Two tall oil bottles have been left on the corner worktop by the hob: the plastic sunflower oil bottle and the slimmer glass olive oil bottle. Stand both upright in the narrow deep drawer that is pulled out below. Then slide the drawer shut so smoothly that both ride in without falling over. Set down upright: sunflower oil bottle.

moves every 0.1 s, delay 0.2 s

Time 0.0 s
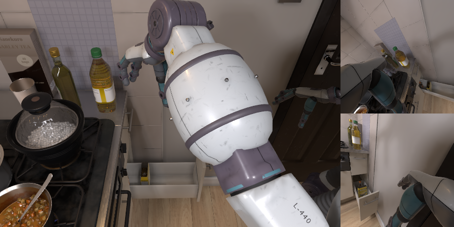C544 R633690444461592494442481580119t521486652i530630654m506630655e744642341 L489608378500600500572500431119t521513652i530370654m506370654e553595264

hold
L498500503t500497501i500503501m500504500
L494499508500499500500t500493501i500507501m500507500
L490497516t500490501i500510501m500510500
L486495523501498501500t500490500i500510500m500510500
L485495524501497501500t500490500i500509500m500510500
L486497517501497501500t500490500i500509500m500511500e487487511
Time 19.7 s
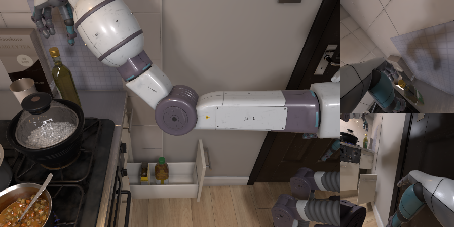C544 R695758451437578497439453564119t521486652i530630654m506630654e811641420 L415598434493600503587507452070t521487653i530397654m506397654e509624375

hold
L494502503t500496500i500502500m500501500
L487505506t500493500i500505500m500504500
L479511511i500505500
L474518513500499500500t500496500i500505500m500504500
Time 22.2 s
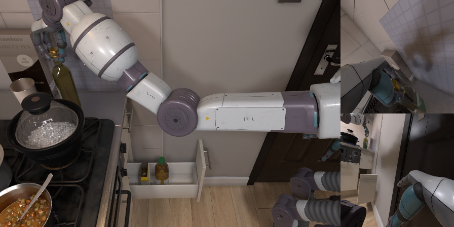C544 R695758451437578497439453564119t521486652i530630654m506630654e811641420 L403620440494600503588507452023t522468653i529424655m506424654e511628378

Lm500505500
Lt500499500m500501500
Lt501490498i500506498m500503498
Lt501483496i500511497m500504497
Lt501488498i500508498m500504498
Lt501485496i500510497m500505498
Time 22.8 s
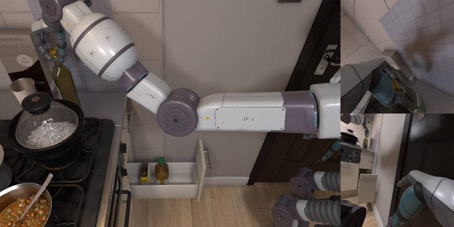C544 R695758451437578497439453564119t521486652i530630654m506630654e811641420 L403620440494600503588507452020t522466653i530423654m506428655e511628378

Lt501483495i500512496m500506498
hold
Lt502482496i499513496m501507498
hold
L500497500
L500491500
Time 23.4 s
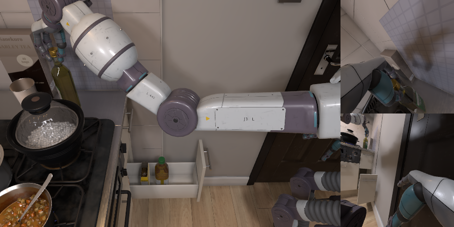C544 R695758451437578497439453564119t521486652i530630654m506630654e811641420 L403621440494600503588507452017t521464653i530424654m505429654e511628378

L502483501
L507473501t501479493i499515495m500507496
L518469501t501476492i499517494m500508496
L531470502t502473491i500518493m501509496
L544480503500501500500t502474491m501508496
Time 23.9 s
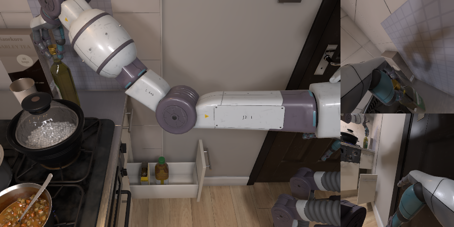C544 R694758451437578497439454564119t521486652i530630654m506630654e811641420 L403616441494600503588506452017t522464653i530424655m506429655e510626379

L554489505
L562495506
L567496507500500498500
L569497507
L569499506
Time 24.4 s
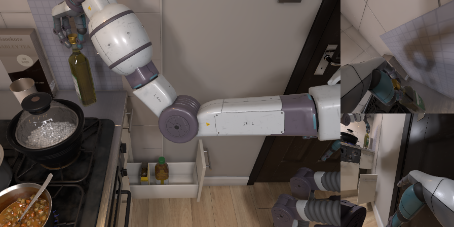C544 R695758451437578497439454564119t521486652i530630654m506630654e811641420 L425609442493600504587508452016t522463653i531425654m506430654e513636377

L568502506499500498500
L567505507e508521496
L566509507e500510473
L565514506e494500454
L564519504e493496451
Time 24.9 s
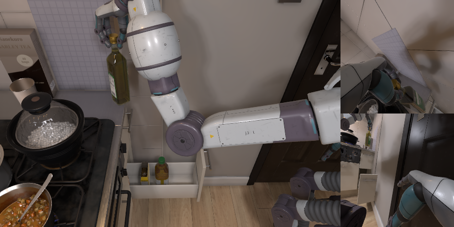C544 R695758451437578497439454564119t521486652i530630654m506630654e811641420 L458610446493600504587508452016t522463653i531425654m506430654e518650376

L562526505500500497500e497500460
L558532506e499501464
L553538506e498494459
L549544505e496485452
L544548503e495478451
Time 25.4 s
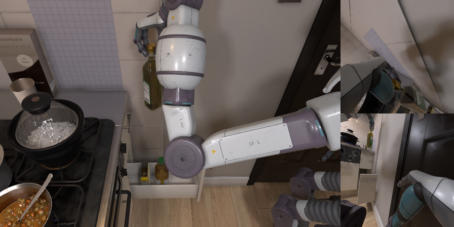C544 R695758451437578497439453564119t521486652i530630654m506630654e811641420 L489622448494600503588507452016t522463653i531425654m506430654e516651355

L538553503e498483459
L532557503500500498500e505503473
L527560503e511519482
L522563502e515526484
L518563501e515525483
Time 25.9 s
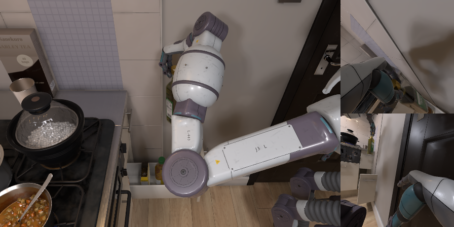C544 R695758451437578497439453564119t521486652i530630654m506630654e811641420 L510647450495600502587506452016t522463653i531425654m506430654e516645335

L514563501e516524484
L511564501e516523484
L507564501e516522485
L504565500e516521486
L502564499e516519487
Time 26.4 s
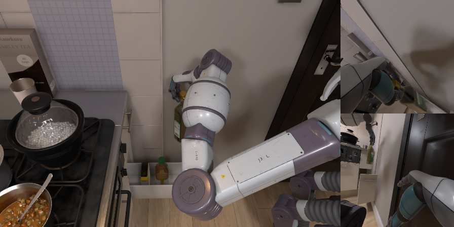C544 R695758451437578497439453564119t521486652i530630654m506630654e811641420 L519680451496600502588505452016t522463653i531425654m506430654e523658327

L501564499e516519489
L501564500e516519491
L501565500e516519494
L500564500e520523496
L500564500
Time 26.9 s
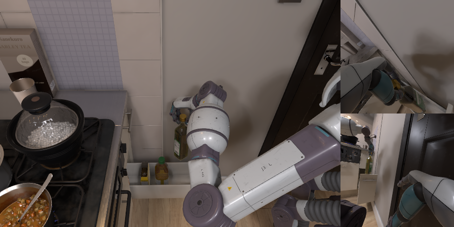C544 R695758451437578497439454564119t521486652i530630654m506630654e811641420 L520713451496600502588504452016t522463653i531425654m506430654e531668322

L500565500
L500564501
L500565500e518521505
L501563500e517519507
L500560500e516518509
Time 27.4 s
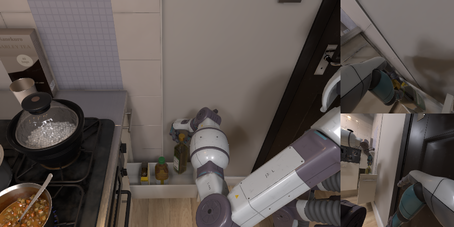C544 R695758451437578497439454564119t521486652i530630654m506630654e811641420 L520747451496600502588504452016t522463653i531425654m506430654e542680322

L501554500e516518510
L500545501e513515510
L499534501e510511508
L499521501
L500511500
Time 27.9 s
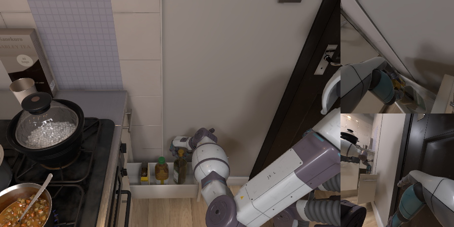C544 R695758451437578497439454564119t521486652i530630654m506630654e811641420 L520777451496600502588504452016t522463653i531425654m506430654e550689326

L500503500
hold
L500497500t501475491i498519493
hold
hold
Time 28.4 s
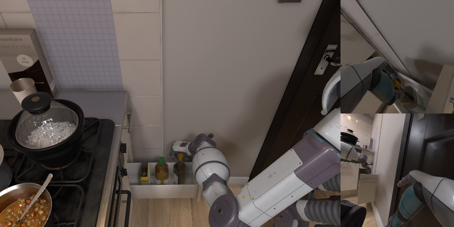C544 R695758451437578497439453564119t521486652i530630654m506630654e811641420 L520784451496600503588505452015t522463653i531425654m506430654e552692328

hold
hold
L500496500
hold
hold
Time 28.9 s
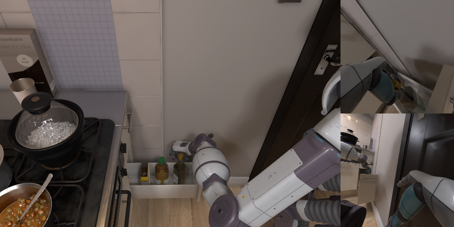C544 R695758451437578497439453564119t521486652i530630654m506630654e811641420 L520784451496600503588505452016t522463653i530424655m506430654e552692328

hold
L500499500
L500501500
L501503500
L501503500
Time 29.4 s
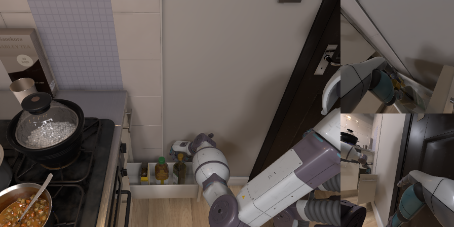C544 R695758451437578497439453564119t521486652i530630654m506630654e811641420 L520784451496600503588505452016t522463653i530424655m506430654e552692328

L500503499
L500503499
L500504500
L501504500
L500497500
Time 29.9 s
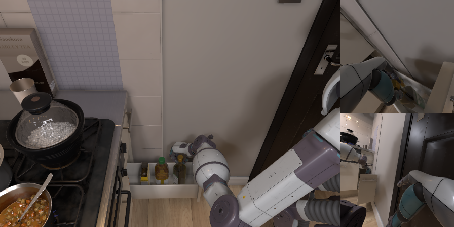C544 R695758451437578497439453564119t521486652i530630654m506630654e811641420 L520786451496600503588505452016t522463653i530424655m506430654e553693328

L500497499t500474491m501507497
hold
hold
hold
hold
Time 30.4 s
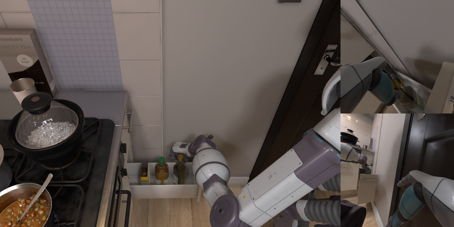C544 R695758451437578497439453564119t521486652i530630654m506630654e811641420 L520786451496600503588505452016t522463653i530424655m506430654e553693328

L500499500t500480494i499516495m501506498
L500502500t500492498i500506498m500502499
Lt500501500i500500499m500500499
L501502499i500499500m500499500
hold
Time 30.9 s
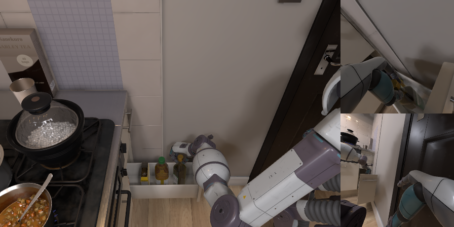C544 R695758451437578497439453564119t521486652i530630654m506630654e811641420 L520786452496600503588505452017t522464653i530424655m506429654e553693328

Lt500500499i500499500m500498500
Lt500502500i500498500m500497500
L500500500t500505500i500494500m500491500
L500493500t500509500i500491500m500485500
L500483500t500512500i500490500m500485500
L499469500t500510500i500490500m500488500
